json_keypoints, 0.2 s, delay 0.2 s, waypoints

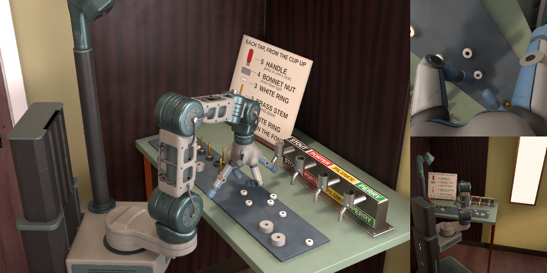R 390 171 38, 0 0 -100, -61 79 0, 28, tips 0 -23 127, 124 0 138, 0 23 127, -124 0 138. Base. Camera 382 -1356 1011, -6 88 -46, 100 6 -2
{"arm": {"points": [390.4, 171.0, 157.8, 404.7, 152.5, 37.7, 375.7, 190.2, 37.9], "thumb": [0.0, -23.4, 127.3], "index": [124.0, 0.0, 138.1], "middle": [0.0, 23.2, 127.1], "ring": [-123.8, 0.0, 138.3]}, "base": [0.0, 0.0, 0.000]}

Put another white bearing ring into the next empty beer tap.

{"arm": {"points": [390.4, 171.0, 133.2, 404.8, 152.5, 13.1, 375.9, 190.3, 13.2], "index": [123.2, 0.0, 138.3], "middle": [0.0, 23.3, 127.0], "ring": [-123.8, 0.0, 138.4]}}
